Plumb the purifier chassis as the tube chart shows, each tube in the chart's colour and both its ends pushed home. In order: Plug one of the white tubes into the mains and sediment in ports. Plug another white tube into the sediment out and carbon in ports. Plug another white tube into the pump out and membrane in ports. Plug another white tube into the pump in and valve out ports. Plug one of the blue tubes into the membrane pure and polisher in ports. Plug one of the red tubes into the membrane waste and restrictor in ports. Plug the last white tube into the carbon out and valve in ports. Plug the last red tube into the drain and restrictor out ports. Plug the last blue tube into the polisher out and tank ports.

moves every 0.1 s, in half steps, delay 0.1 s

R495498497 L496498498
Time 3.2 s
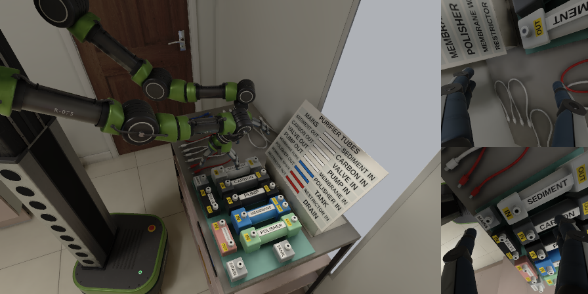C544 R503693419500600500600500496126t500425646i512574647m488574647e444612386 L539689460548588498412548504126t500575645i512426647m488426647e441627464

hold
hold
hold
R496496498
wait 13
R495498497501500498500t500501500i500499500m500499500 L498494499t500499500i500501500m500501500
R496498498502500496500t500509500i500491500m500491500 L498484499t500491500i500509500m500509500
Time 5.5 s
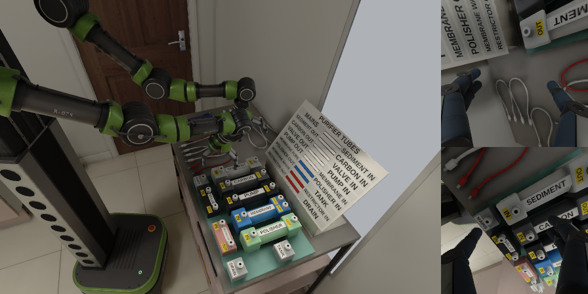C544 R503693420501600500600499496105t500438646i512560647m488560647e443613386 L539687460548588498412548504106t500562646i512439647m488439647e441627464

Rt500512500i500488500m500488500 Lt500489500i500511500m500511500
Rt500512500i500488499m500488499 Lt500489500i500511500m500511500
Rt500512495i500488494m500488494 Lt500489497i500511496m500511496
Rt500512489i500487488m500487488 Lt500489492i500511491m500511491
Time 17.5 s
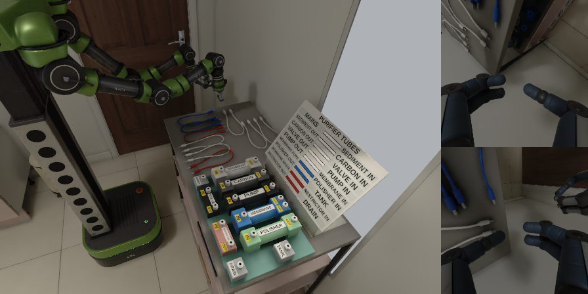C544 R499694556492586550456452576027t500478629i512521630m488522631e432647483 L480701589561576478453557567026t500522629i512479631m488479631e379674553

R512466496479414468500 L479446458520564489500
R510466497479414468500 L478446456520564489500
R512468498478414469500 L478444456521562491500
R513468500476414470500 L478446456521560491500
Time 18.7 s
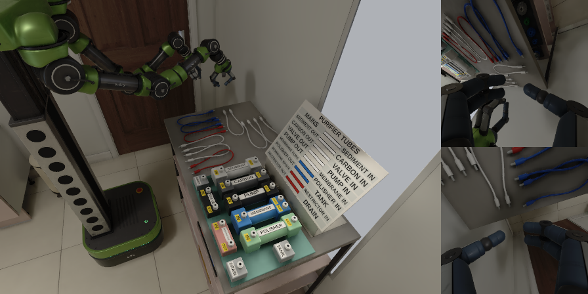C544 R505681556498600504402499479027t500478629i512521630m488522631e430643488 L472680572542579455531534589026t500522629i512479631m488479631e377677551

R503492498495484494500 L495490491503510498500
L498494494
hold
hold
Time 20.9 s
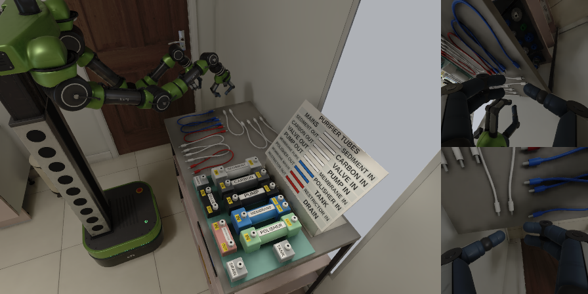C544 R506700556501600501404501470027t500478629i512521630m488522631e430662488 L471698570540579454537532587026t500522629i512479631m488479631e376696551

hold
hold
hold
hold
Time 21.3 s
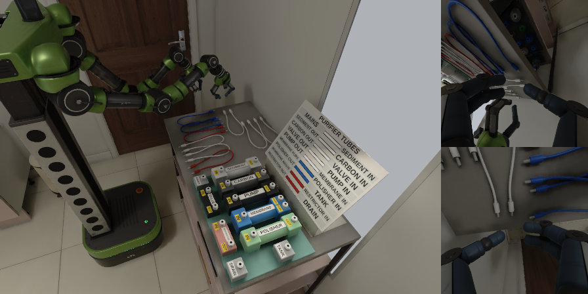C544 R506701556501600501404501470027t500478629i512521630m488522631e430664489 L472699571540579454537532587026t500522629i512479631m488479631e377697551

hold
R501516492
R506534485t500505498i500496499m500496499
R511560476t500502500i500498500m500497500
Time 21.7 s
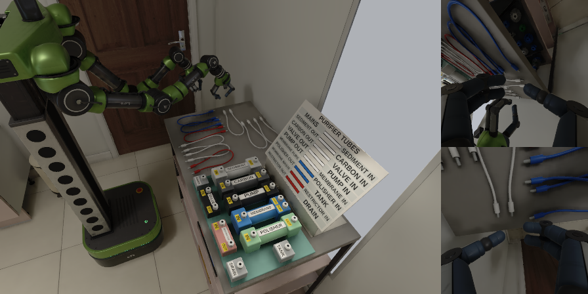C544 R506702556501600501404501470026t500478629i512521630m488521631e430664489 L471700571540579454537532587026t500522629i512479631m488479631e377697551

R516580472500502500500t500506497i500495498m500495498
R516586472t500500501i500500501m500499500
R514584476t500499501i500501501m500501500
R508568484
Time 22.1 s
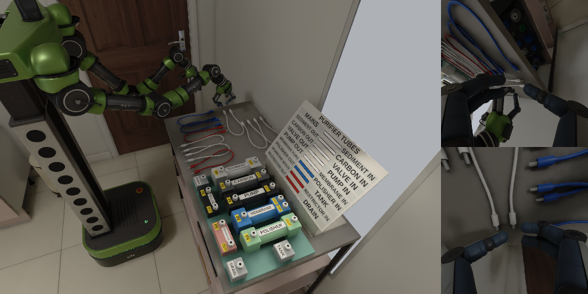C544 R509715552501600500404501471020t500481629i512518630m488518630e430668485 L472700570540579454537532587026t500522629i512479631m488479631e377697551

R503548490
R499528493
R499514496
hold
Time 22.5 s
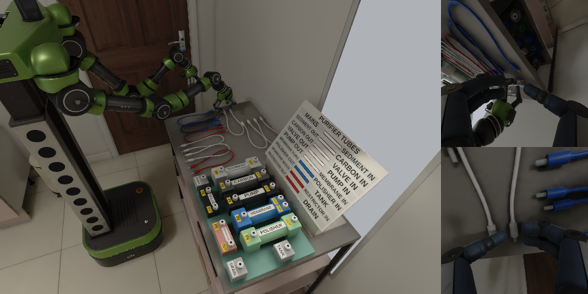C544 R509722551501600500404501471022t500480629i512519631m488519630e430669484 L471700571540579454537532587026t500522629i512479631m488479631e377697551

R498502497499500498500
hold
hold
hold
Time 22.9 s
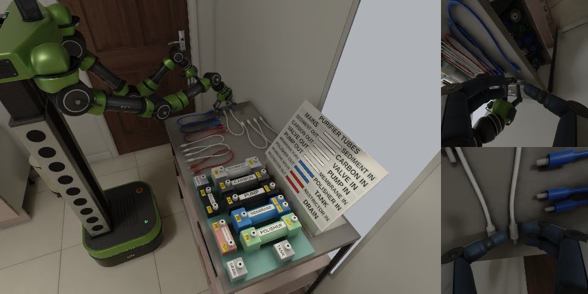C544 R509722551502600500404502471022t500480629i512519631m488519630e430669484 L471700571540579454537532587026t500522629i512479631m488479631e377697551

hold
R499502498
R499508498
R499512498503500500500
R499514498
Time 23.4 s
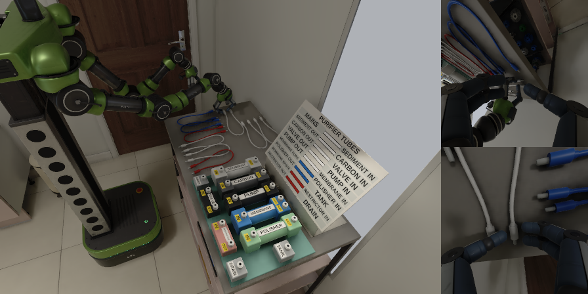C544 R509723551502600500404501471022t500480629i512519631m488519630e430669484 L471700571540579454537532587026t500522629i512479631m488479631e377697551

R500514497
R500514497
R498512497
R498510497
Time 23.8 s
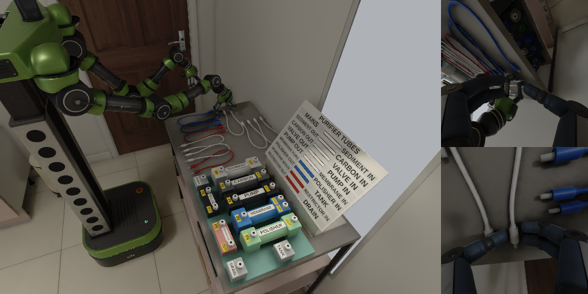C544 R510726551501600501404502471022t500480629i512519631m488519630e430669484 L471700571540579454537532587026t500522629i512479631m488479631e377697551

R498508497
R499508498
R499508498
R498510497
